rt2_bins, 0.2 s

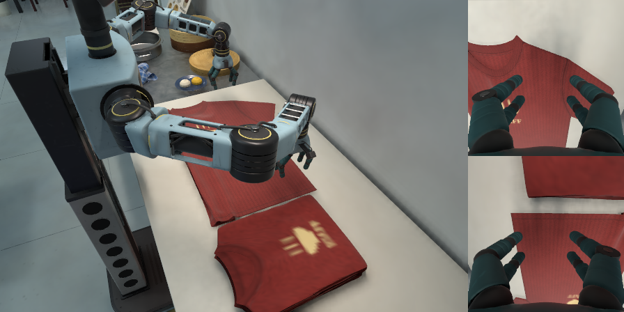R 502 -251 905, 0 0 -100, -100 0 0, 70, tips 18 -43 131, 19 43 131, -19 43 131, -19 -43 131. L 502 324 906, -1 0 -100, 100 -1 -1, 70, tips 19 43 131, 19 -43 131, -19 -43 131, -19 43 131. Base. Camera 63 -820 1595, 29 68 -68, 92 -40 -1

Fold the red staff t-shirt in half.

0 128 128 125 128 128 128 96 128 128 128 128 128 128 128 128 128 128 128 128 128 128 125 128 128 128 95 128 128 128 128 128 128 128 128 128 128 128 128 128 128 128
